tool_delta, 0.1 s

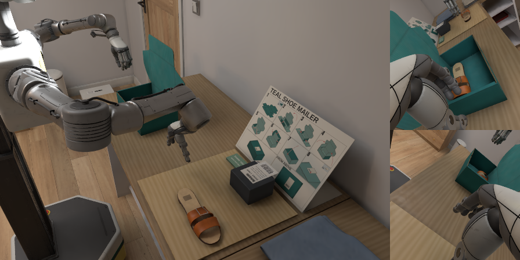R -65 713 893, 0 100 0, -49 0 87, 104, tips 9 -10 133, 25 108 136, 6 113 135, -11 113 132. L -382 661 1523, 6 100 -7, -66 9 74, 35, tips 14 -25 134, 25 -76 135, 6 -77 135, -11 -77 131. Base. Camera 857, 0 57 82, 100 0 0

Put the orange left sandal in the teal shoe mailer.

R509445505501501500500t500500500i500504498m500500500r500500500 L500500500500500500501t500500500m500501500 B500500500
